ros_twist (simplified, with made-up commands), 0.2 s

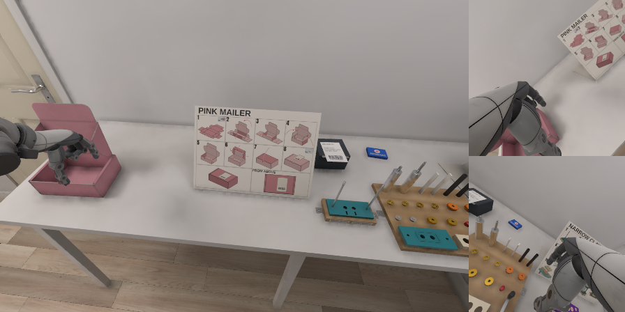R 597 -720 220, 0 0 -100, 100 -6 0, 47, tips 12 8 134, 16 94 136, 7 47 80, -11 44 71. L 503 479 217, 3 0 -100, -99 14 -3, 58, tips 10 0 134, 16 -102 135, 7 -47 80, -11 -44 71. Base. Camera 136 9 645, 73 10 -67, 13 -99 0

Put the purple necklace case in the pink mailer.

right_twist: {linear: {x: 0.000, y: 0.000, z: 0.000}, angular: {x: 0.00, y: 0.00, z: 0.00}}
right_gripper: {position: 0.047}
right_thumb: {thumb_x: 0.000, thumb_y: 0.000, thumb_z: 0.000}
right_index: {index_x: 0.000, index_y: 0.000, index_z: 0.000}
right_middle: {middle_x: 0.000, middle_y: 0.000, middle_z: 0.000}
right_ring: {ring_x: 0.000, ring_y: 0.000, ring_z: 0.000}
left_twist: {linear: {x: 0.000, y: 0.000, z: 0.000}, angular: {x: 0.00, y: 0.00, z: 0.00}}
left_gripper: {position: 0.058}
left_thumb: {thumb_x: 0.000, thumb_y: 0.000, thumb_z: 0.000}
left_index: {index_x: 0.000, index_y: 0.000, index_z: 0.000}
left_middle: {middle_x: 0.000, middle_y: 0.000, middle_z: 0.000}
left_ring: {ring_x: 0.000, ring_y: 0.000, ring_z: 0.000}
cmd_vel: {linear: {x: 0.017, y: -0.279}, angular: {z: -0.01}}
